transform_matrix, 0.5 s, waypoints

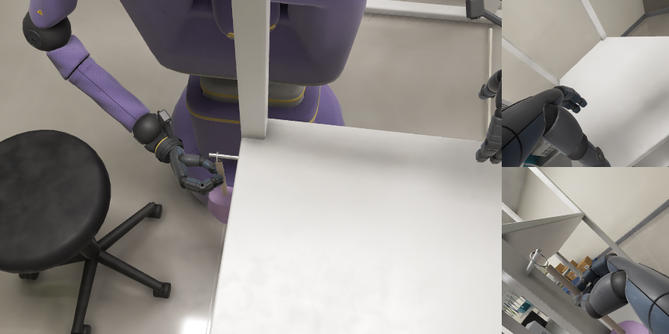R 392 -32 586, 3 100 -1, 100 -3 0, 1, tips 17 31 105, 26 47 106, 7 47 106. L 409 387 921, 0 0 -100, -100 0 0, 83, tips 17 11 104, 26 -92 107, 7 -92 107. Camera 812 115 1538, -43 -7 -90, -14 99 -2
right matrix: -0.001 1.000 0.025 0.392 0.010 -0.025 1.000 -0.032 1.000 0.001 -0.010 0.586; gripper: 0.001; thumb: 0.017 0.031 0.105; index: 0.026 0.047 0.106; middle: 0.007 0.047 0.106
left matrix: 0.000 -1.000 -0.002 0.409 -1.000 0.000 -0.002 0.387 0.002 0.002 -1.000 0.921; gripper: 0.083; thumb: 0.017 0.011 0.104; index: 0.026 -0.092 0.107; middle: 0.007 -0.092 0.107

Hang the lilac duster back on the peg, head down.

right matrix: -0.001 1.000 0.025 0.391 0.010 -0.025 1.000 -0.031 1.000 0.001 -0.010 0.584; gripper: 0.000; thumb: 0.022 0.056 0.094; index: 0.026 0.030 0.097; middle: 0.007 0.033 0.098
